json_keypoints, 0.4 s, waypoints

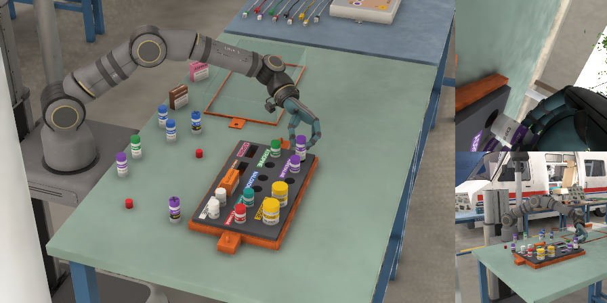R 645 114 75, 13 -87 -47, 98 17 -5, 18, tips 13 23 104, 17 54 106, 4 53 105. Camera 1003 -1361 1120, -29 77 -58, 94 34 -1
{"arm": {"points": [629.0, 218.7, 131.5, 625.8, 110.4, 76.5, 663.4, 117.0, 74.4], "thumb": [12.5, 22.7, 104.3], "index": [17.4, 53.7, 105.7], "middle": [3.7, 53.5, 105.0]}}

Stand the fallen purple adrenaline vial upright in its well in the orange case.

{"arm": {"points": [629.2, 218.4, 131.6, 632.5, 112.5, 74.0, 655.3, 116.6, 72.5], "thumb": [14.7, 41.9, 98.6], "index": [16.8, 39.6, 100.6], "middle": [3.8, 49.3, 103.4]}}
